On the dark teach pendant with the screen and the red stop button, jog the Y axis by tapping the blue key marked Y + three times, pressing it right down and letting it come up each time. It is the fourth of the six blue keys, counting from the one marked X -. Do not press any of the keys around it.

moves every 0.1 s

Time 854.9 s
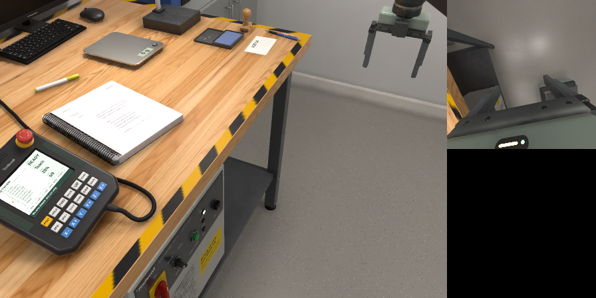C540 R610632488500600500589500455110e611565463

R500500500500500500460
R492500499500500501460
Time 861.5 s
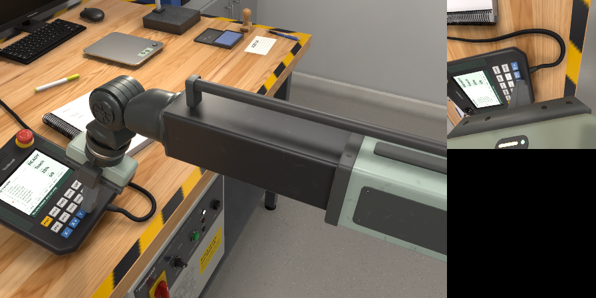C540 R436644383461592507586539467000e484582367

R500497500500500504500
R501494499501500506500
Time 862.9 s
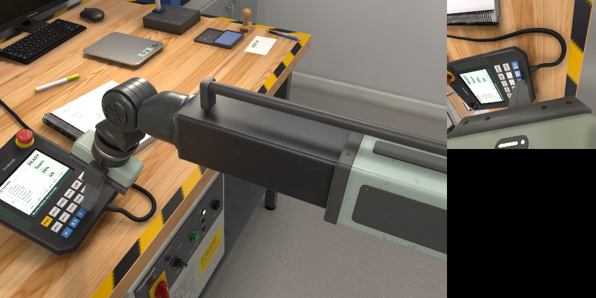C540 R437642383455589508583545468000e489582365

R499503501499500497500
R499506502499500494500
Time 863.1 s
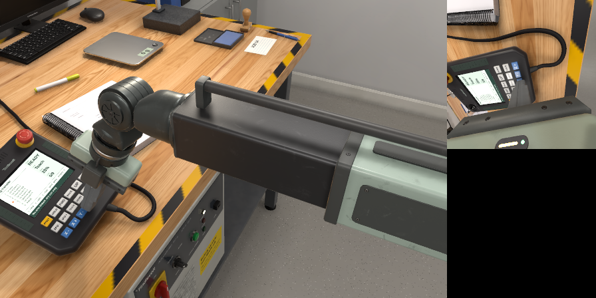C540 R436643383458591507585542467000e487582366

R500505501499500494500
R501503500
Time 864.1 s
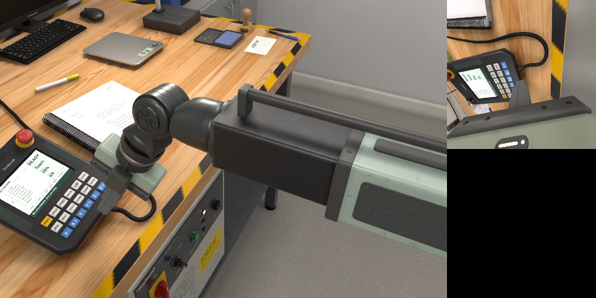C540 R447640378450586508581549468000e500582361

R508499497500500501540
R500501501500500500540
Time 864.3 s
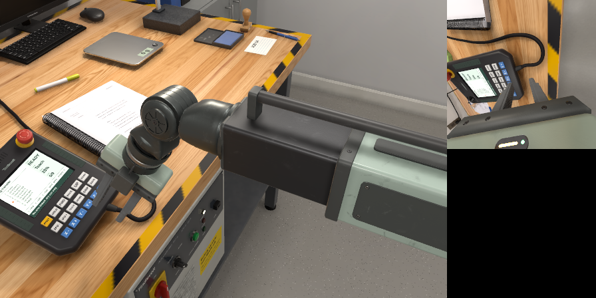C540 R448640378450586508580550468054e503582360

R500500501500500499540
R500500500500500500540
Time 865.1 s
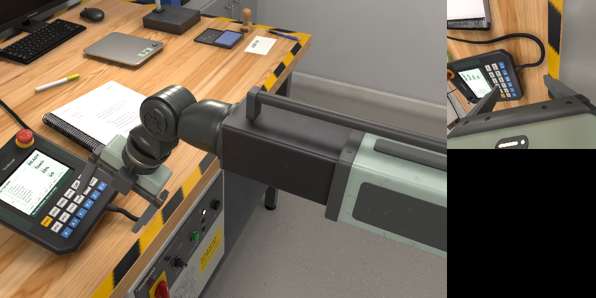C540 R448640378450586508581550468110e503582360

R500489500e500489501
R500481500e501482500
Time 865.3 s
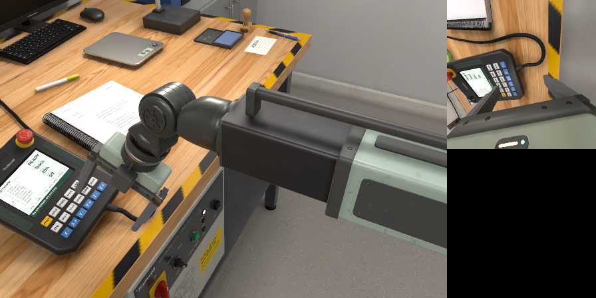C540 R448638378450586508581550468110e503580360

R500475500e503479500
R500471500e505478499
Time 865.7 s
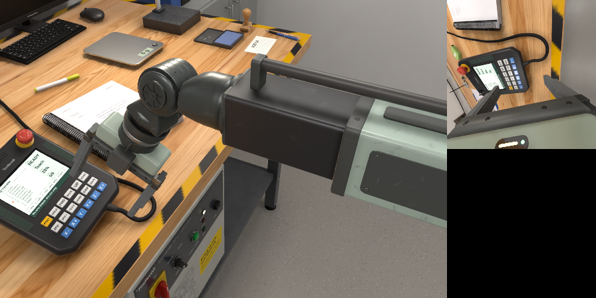C540 R448627378449585509580551468110e504570360

R500475500e500478500
R500475500e500479500
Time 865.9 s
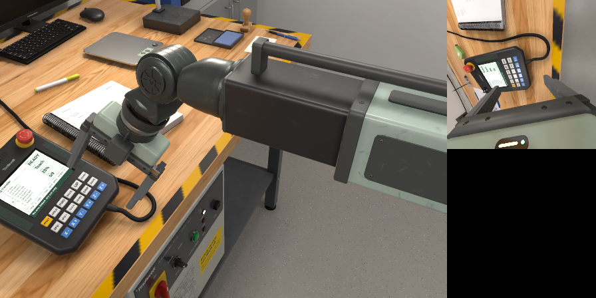C540 R448623378449585509580551468110e504565360

R500474500e501479500
R500476500e500479501
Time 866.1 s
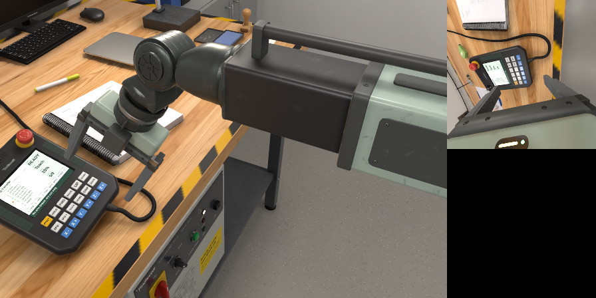C540 R448618378449585509580551468110e504560360

R500481500e496479501
R500490500e497488501
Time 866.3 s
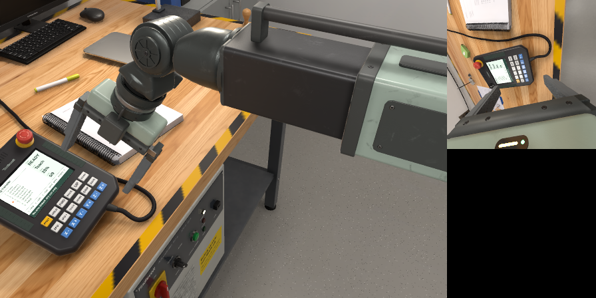C540 R448613378450586508581550468110e503555360

hold
hold
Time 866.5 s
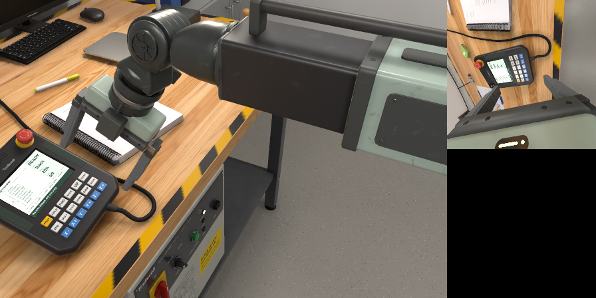C540 R448613378450586508581550468110e503555360

hold
hold
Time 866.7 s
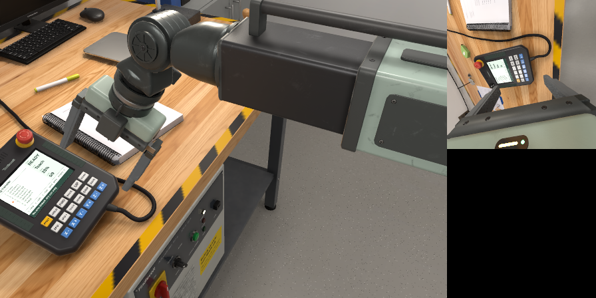C540 R448613378450586508581550468110e503555360

hold
hold
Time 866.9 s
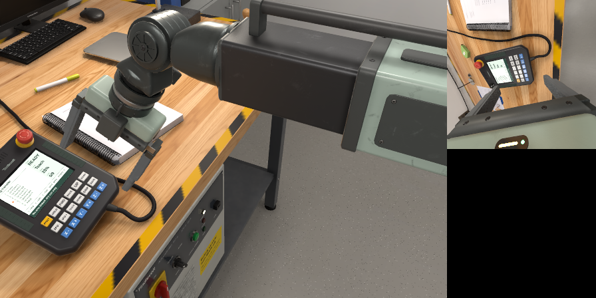C540 R448613378450586508581550468110e503555360

hold
hold
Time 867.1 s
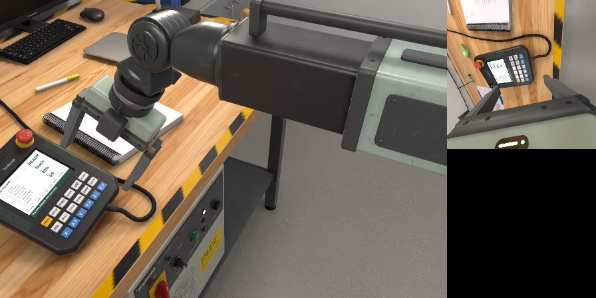C540 R448613378450586508581550468110e503555360

hold
hold
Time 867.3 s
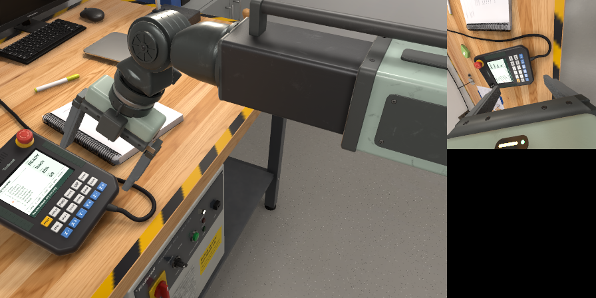C540 R448613378450586508581550468110e503555360

done
